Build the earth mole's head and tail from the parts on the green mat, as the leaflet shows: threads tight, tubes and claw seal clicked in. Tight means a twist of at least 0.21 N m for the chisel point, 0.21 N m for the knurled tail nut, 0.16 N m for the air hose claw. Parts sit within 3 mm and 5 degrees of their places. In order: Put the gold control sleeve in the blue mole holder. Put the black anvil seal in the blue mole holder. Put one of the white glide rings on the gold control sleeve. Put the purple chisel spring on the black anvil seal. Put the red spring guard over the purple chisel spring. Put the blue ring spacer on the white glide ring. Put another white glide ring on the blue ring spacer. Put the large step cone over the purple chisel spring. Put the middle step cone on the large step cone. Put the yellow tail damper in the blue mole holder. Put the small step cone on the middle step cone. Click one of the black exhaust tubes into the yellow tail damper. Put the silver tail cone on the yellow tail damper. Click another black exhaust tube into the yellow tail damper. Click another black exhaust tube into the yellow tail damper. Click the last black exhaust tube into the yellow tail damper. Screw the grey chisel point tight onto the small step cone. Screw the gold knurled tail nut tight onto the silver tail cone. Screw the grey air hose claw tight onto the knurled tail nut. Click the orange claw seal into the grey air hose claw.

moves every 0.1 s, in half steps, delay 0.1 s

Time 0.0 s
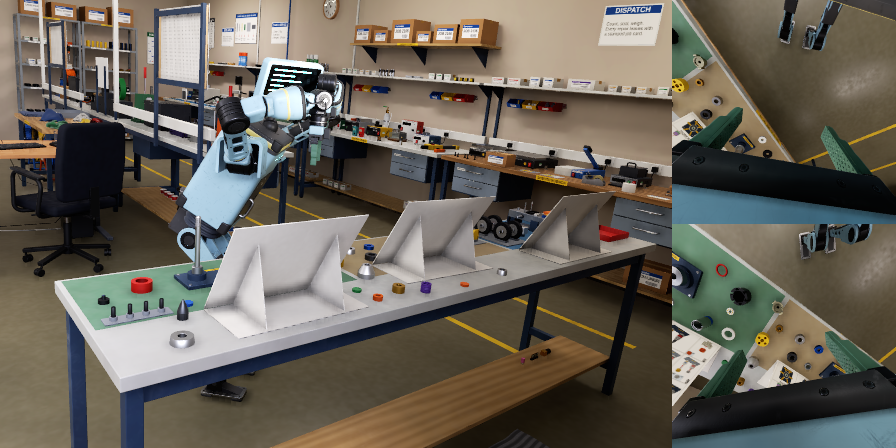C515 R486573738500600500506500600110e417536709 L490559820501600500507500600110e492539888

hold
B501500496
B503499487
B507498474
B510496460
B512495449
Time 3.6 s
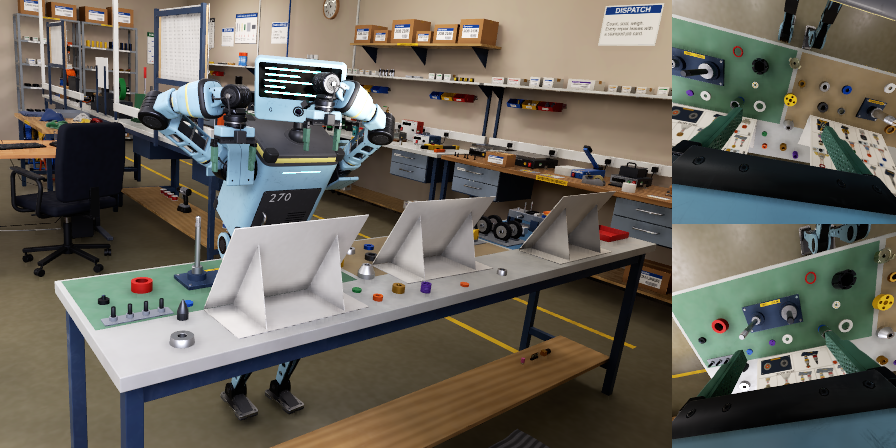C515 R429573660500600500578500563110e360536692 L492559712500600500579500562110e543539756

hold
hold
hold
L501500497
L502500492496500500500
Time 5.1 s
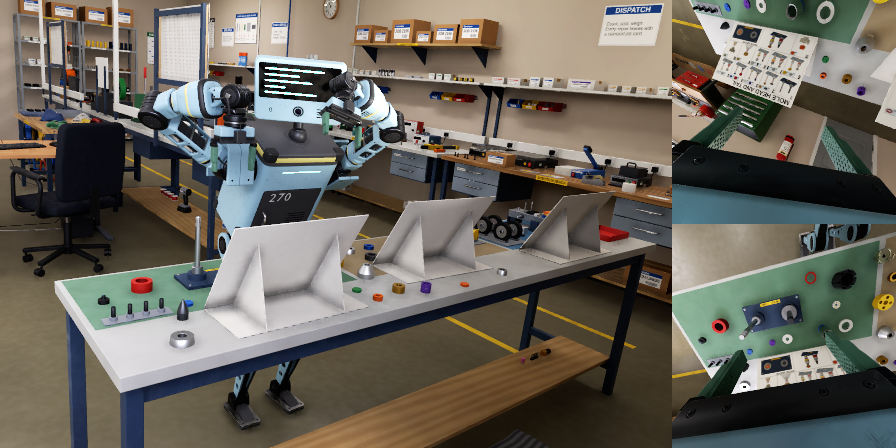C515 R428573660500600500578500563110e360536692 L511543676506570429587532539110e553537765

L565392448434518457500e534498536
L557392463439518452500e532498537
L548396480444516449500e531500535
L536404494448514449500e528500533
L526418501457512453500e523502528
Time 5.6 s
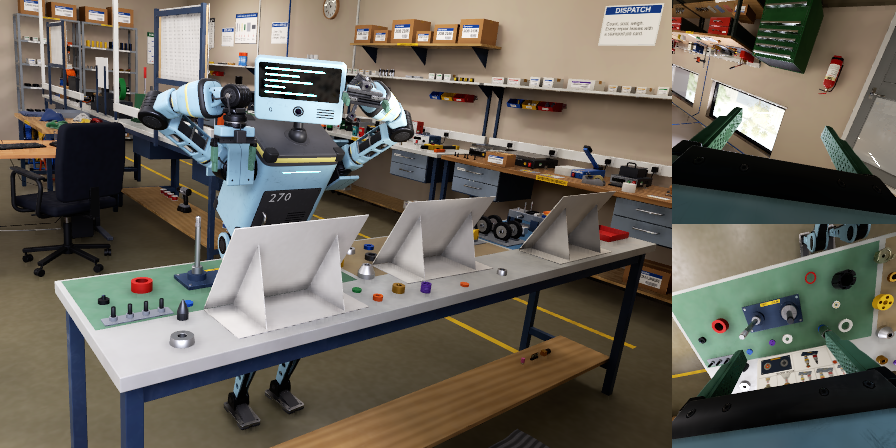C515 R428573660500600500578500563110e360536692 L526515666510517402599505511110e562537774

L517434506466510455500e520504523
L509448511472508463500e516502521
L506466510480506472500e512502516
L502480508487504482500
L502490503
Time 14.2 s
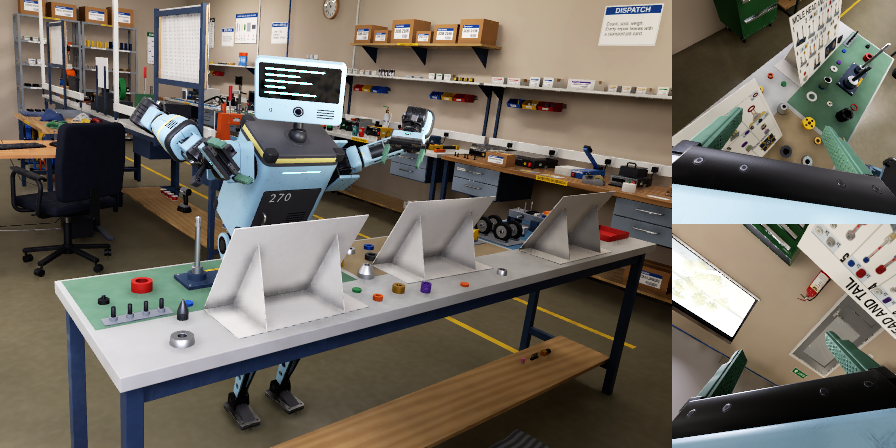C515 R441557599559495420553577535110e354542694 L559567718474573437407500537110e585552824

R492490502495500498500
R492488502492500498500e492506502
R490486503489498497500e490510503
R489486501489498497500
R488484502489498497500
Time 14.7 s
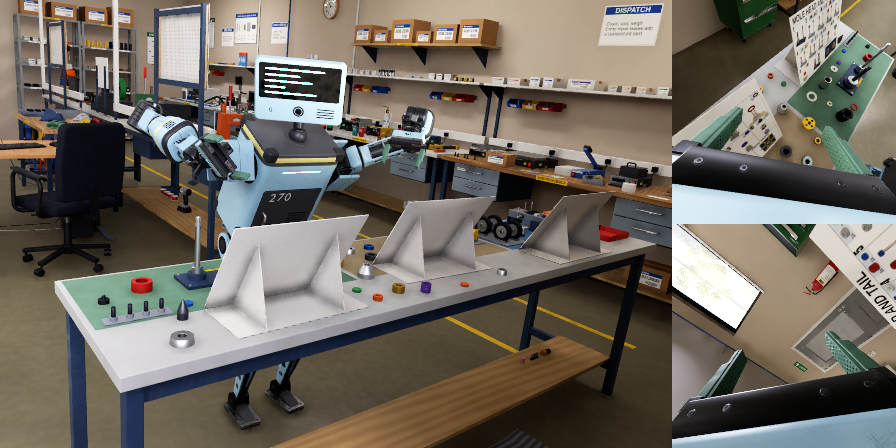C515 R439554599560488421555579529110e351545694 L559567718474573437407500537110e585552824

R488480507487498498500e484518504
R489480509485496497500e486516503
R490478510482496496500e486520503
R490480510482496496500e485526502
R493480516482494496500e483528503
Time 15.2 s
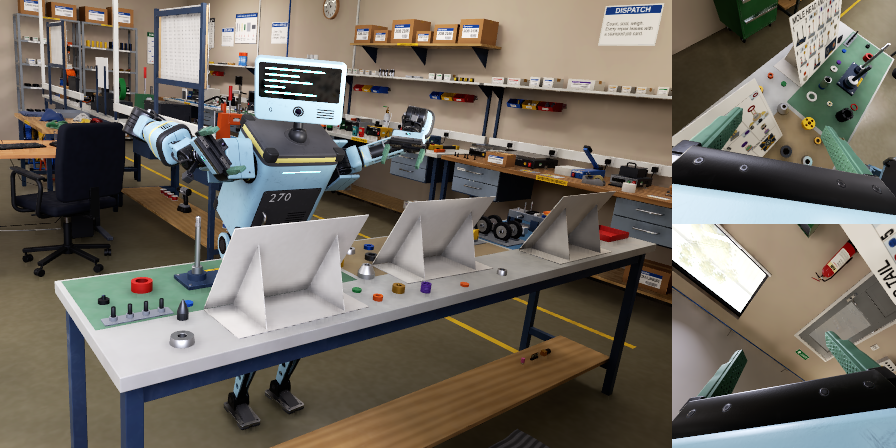C515 R436548602562475426556581519110e347550695 L559567718474573437407500537110e585552824

R492478518479492496500e484532500
R496480521479492496500e486534499
R500480525477492497500
R505480529477490497500
R507482533475488496500e489540492
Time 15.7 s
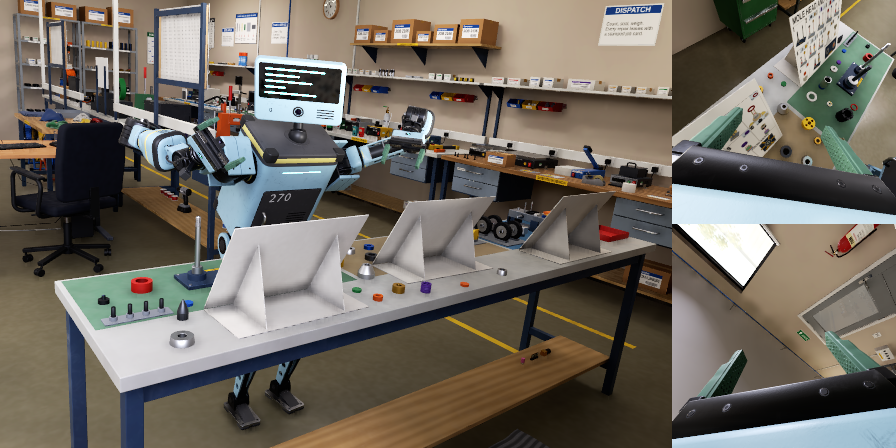C515 R435542608566458438558581507110e343559695 L559567718474573437407500537110e585552824

R511484535474486499500e491542491
R515486540474484499500e496542489
R522490543474484499500e498540488
R527492549472482500500e499540487
R530494554470480501500e503538485
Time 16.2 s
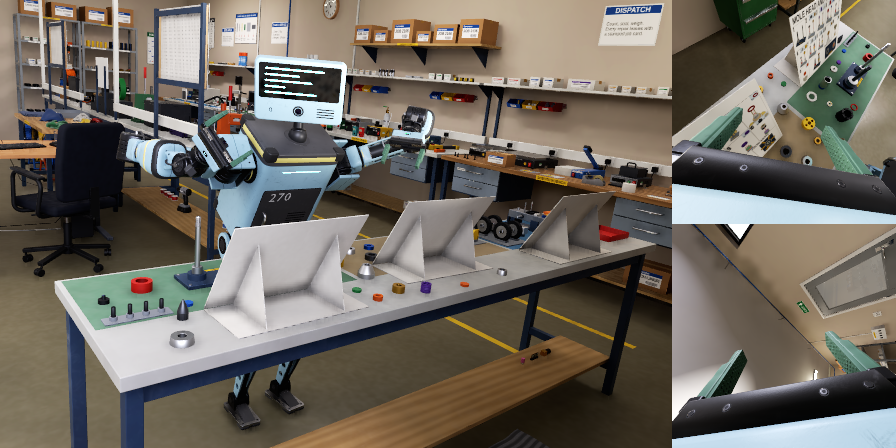C515 R439539618572445458559581496110e342568693 L559567718474573437407500537110e585552824

R532498558470480503500e506538483
R537500562470478503500e508534482
R541504564469478506500e514532476
R545508569467476507500e516532475
R547512572466476510500e518526474
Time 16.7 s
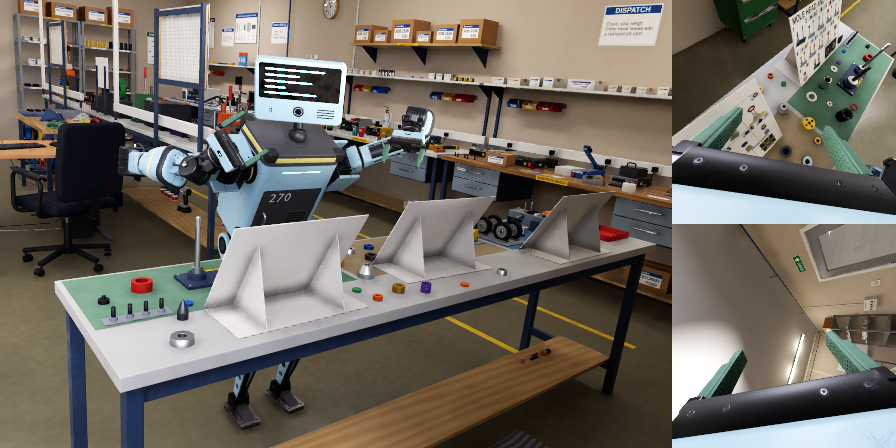C515 R449539635580440490558580484110e344577688 L559567718474573437407500537110e585552824

R548518574467476511500
R548522574466476512500
R547528572464478513500e526518472 Le498500501
R547532572463478516500
R551538579458476519500
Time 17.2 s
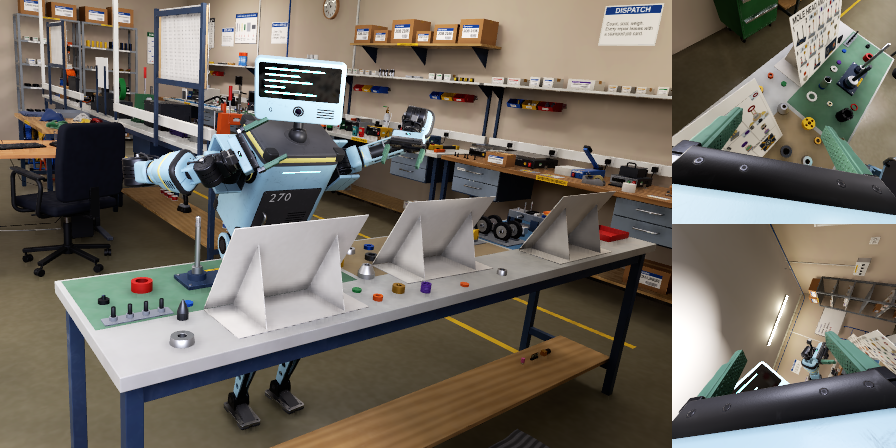C515 R461545654584451524554579472110e350584681 L559567718474573437407500537110e585552824

R551544570462480522500e533506470
R545544560463482521500e533500472
R541546557462484522500e533492472
R539550549462486522500e530490476
R538550543462488522500
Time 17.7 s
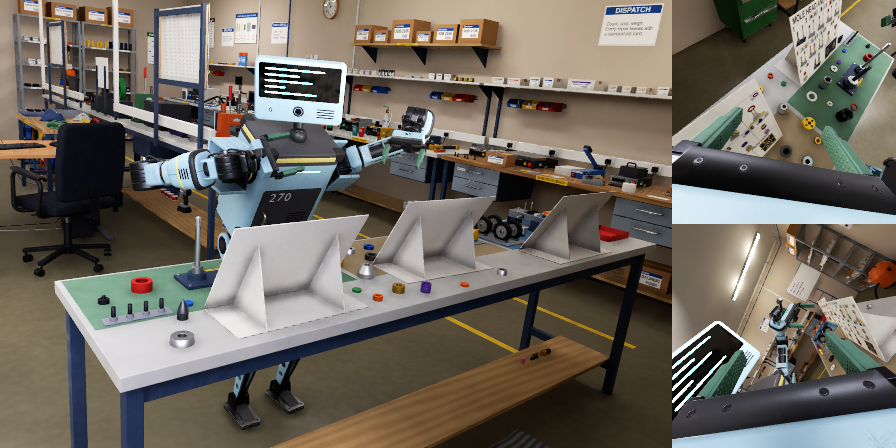C515 R474557672584483552546575452110e359585673 L559567718474573437407500537110e585552824

R536550535462490522500
R532550528460492522500
R529548518462494522500e533478481
R527546512462496522500e530474483
R525544504462498519500e531476485
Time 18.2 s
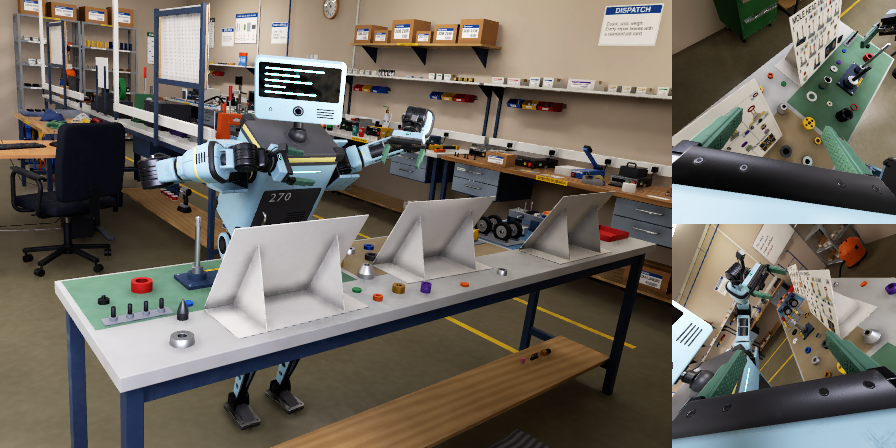C515 R484572680578524558535559428110e369580667 L559567718474573437407500537110e585552824

R522540499464500518500e528478484
R521534493464502518500e526476490
R519530489466504517500e523476492
R519524485467504514500e521476493
R515520482468506513500e520472495
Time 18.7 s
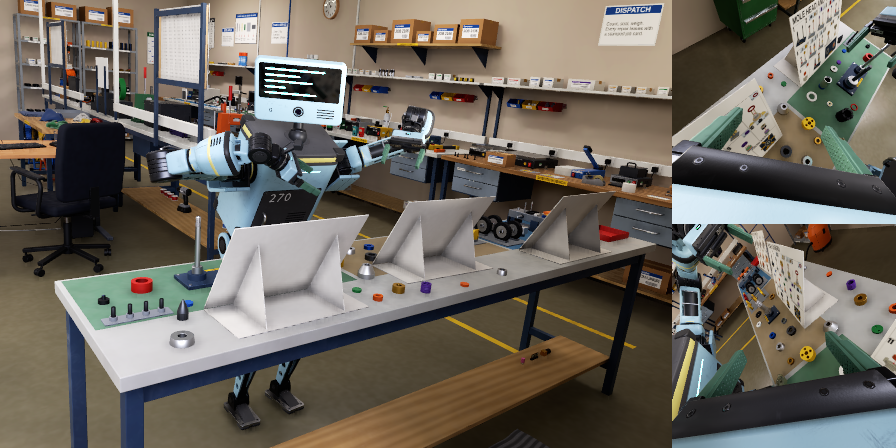C515 R489581678574550545527540412110e375575664 L559567718474573437407500537110e585552824

R513516479470506512500e519474496
R512512480471506509500e519480496
R512510480474506507500e515478498
R510506481476506507500
R509504479479506507500
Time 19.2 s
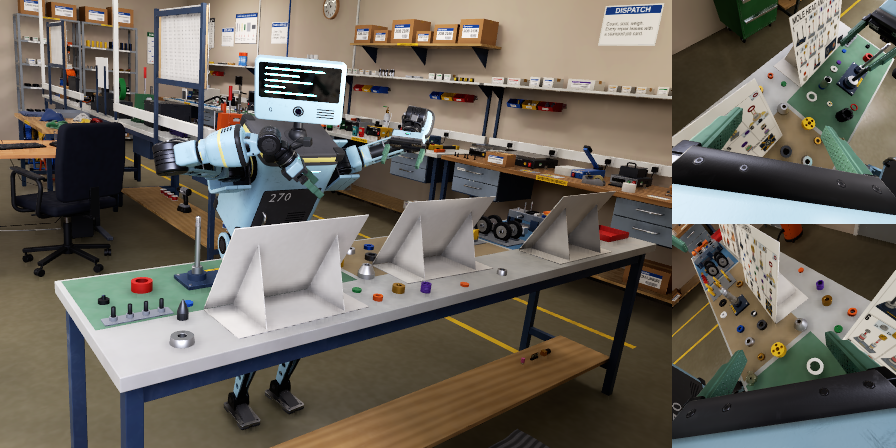C515 R493584673570567526520517403110e380569663 L559567718474573437407500537110e585552824

R508502482482504505500
R507500484486504503500
R504500486488504502500
R503498489489504501500
R502498492492502502500
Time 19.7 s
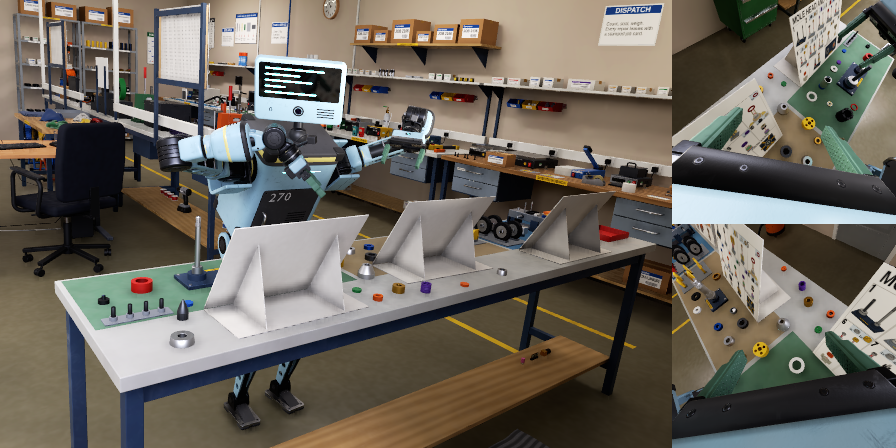C515 R495585668568572512515502401110e383565663 L559567718474573437407500537110e585552824

hold
R502500499498500501500
hold
hold
R517514497500504500460e509494500 L519508513500492500474e505516513
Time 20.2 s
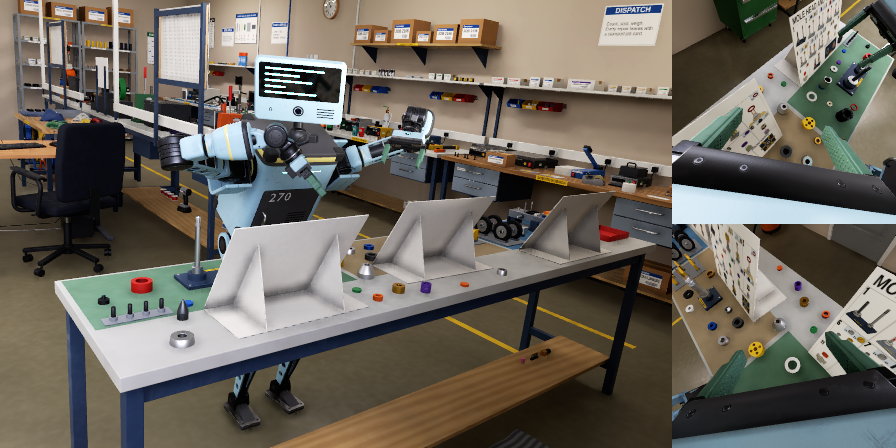C515 R495585667567573510514500401110e384564663 L559567718474573437407500537110e585552824

R537530493500510500460 L541520528500480500500e509534532
R560548489500514500460 L565532546500470500500e510550551
R575560486499518498500 L580538556500462500500e506552563
R582568484500520500500 L587540561500458500500e501554568
R582566484500520500500 L588540563502458499500
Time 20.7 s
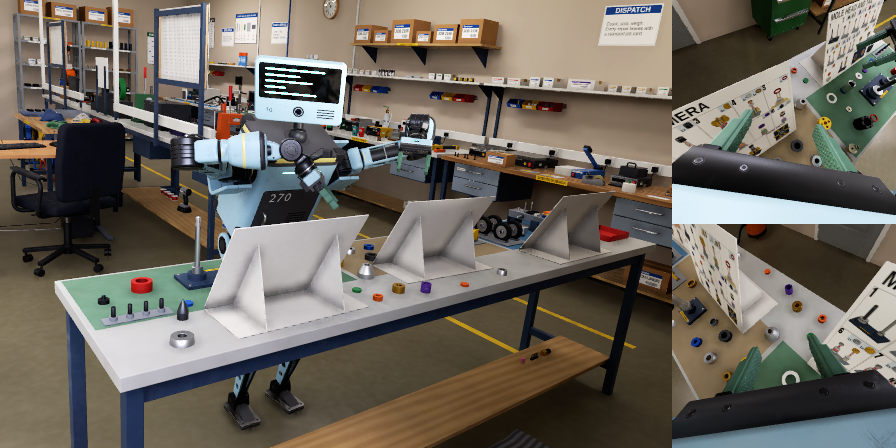C515 R509596665568573502503500400066e393563661 L574574728491573432401500513084e587561834

R582568484499520498500 L591542564502458499500
R582568484499520498500 L588542563500458500500
R584566483500520500500 L587542566500458500500
R582568484500520500500 L587542566500458500500
R582568482499520498500 L587542566500458500500
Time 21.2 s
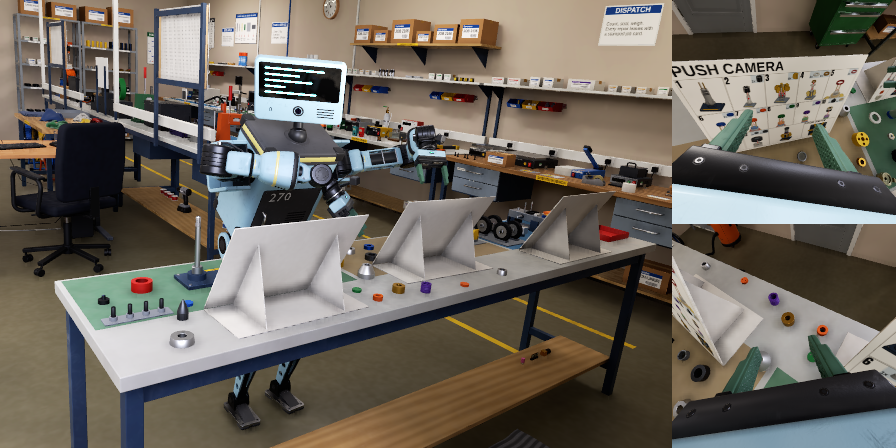C515 R532614660567573489484500401066e416566659 L598585746519573434404500473084e584573852

R582568482499522498500e591528515 L587542566502458499500e489518525
R582568484500522500500e593530523 L587542566502458499500e483524535
R581564485500520500500e589534528 L587542568500458500500
R564552487499516498500 L587542568500458500500
R544536489499512498500 L587538568500456500500
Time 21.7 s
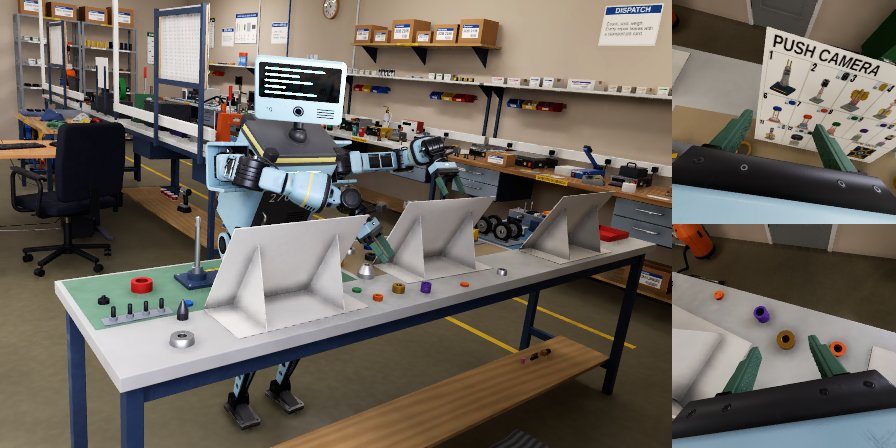C515 R555633656564573477465500406066e445576665 L624598766545573448424500435084e578581864

R521522493 L585540569500456500500
L582540569500458500500
L585542569500458500500
R500500500 L585542569502458499500
L583540570502458499500
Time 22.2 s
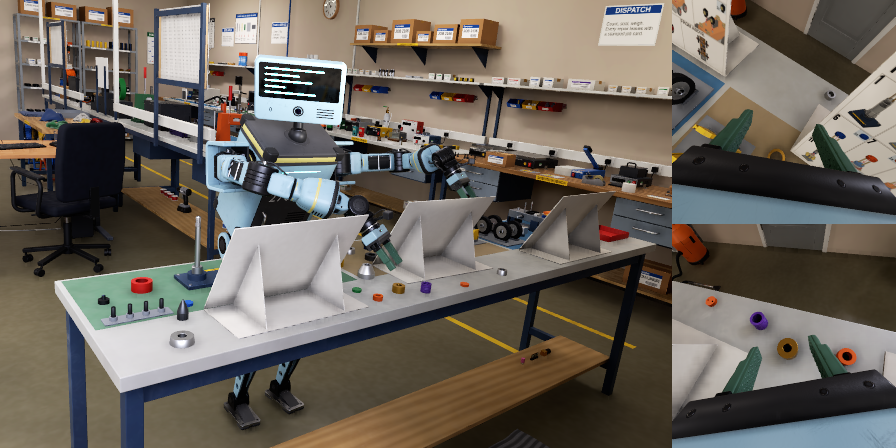C515 R558636655564573475463500407066e448579666 L648609786561573470456500410084e576583867

L580540570500458500500
L581542571500456500500
L580540570500456500500
L580540570500458500500
L578538566502460499500
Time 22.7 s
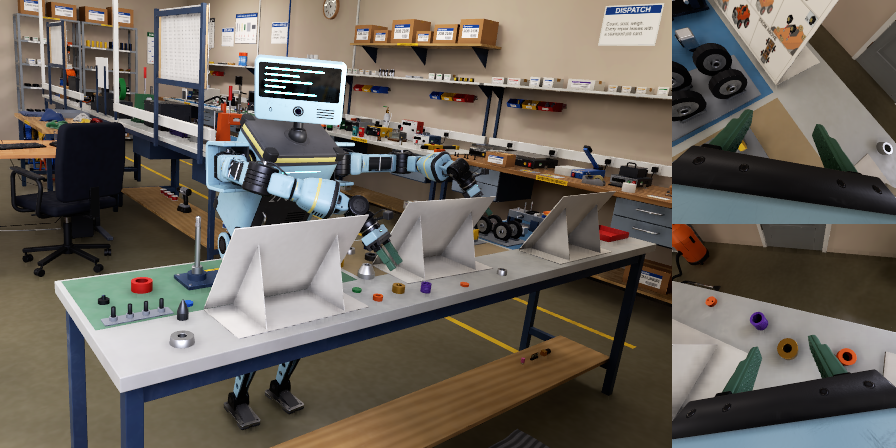C515 R558636655564573475463500407066e448579666 L668619803568573494492500400084e578583863

Re499500498 L563530554501466497500e520492466
L544522537499476498500e516492475
L522506520499488498500e510496485
L506504506e504500495
Le502500499
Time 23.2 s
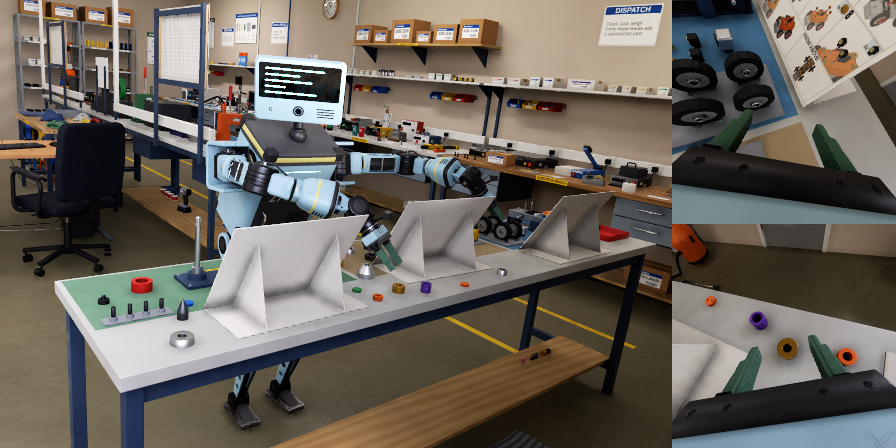C515 R558636655563573475463500407066e448579666 L680625814568573509514500401084e582582856

hold
R502502499
R503516498
R506534499
R511554496
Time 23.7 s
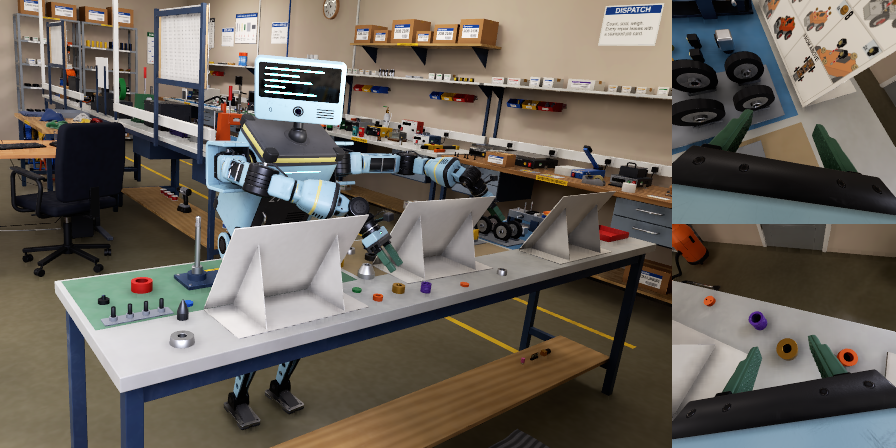C515 R558639655563573475463500407066e448580666 L680625814568573509514500401084e582582856

R516566496
R518562495
R519550494e526528518
R511534496
R504522500
